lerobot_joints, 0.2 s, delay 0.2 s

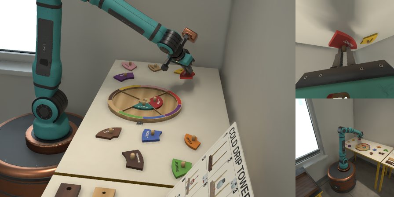R joints -19 0 118 50 44 -85, 628 326 89, 22 65 -73, -95 30 -1, 13. Base. Camera 1131 -1115 687, -39 80 -45, 88 46 6
{"j1.pos": -19.3, "j2.pos": -0.2, "j3.pos": 118.5, "j4.pos": 50.4, "j5.pos": 44.3, "j6.pos": -85.5, "grip.pos": 11, "forward.pos": 0.0, "left.pos": 0.0, "turn_left.pos": 0.0}

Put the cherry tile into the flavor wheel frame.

{"j1.pos": -21.3, "j2.pos": -5.2, "j3.pos": 123.8, "j4.pos": 42.7, "j5.pos": 27.9, "j6.pos": -62.3, "grip.pos": 0, "forward.pos": 0.0, "left.pos": -0.1, "turn_left.pos": 0.0}
